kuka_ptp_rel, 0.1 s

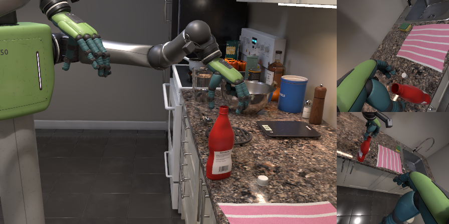R joints 103 25 -69 105 77 -93 57, 494 0 341, 0 0 -100, 93 37 0, 96, tips 15 -12 123, 21 106 124, 4 106 125, -13 107 122, -28 104 102. L joints 83 40 -61 74 51 -85 42, 706 314 224, 0 0 -100, -96 -28 0, 64, tips 15 -7 125, 24 -86 125, 7 -86 125, -10 -40 66, -22 -39 60. Camera 1197 -466 510, -64 70 -32, 73 68 3

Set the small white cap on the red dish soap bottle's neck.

L: PTP_REL {A1 0.35, A2 -0.12, A3 0.10, A4 -0.19, A5 0.10, A6 -0.32, A7 -0.20}
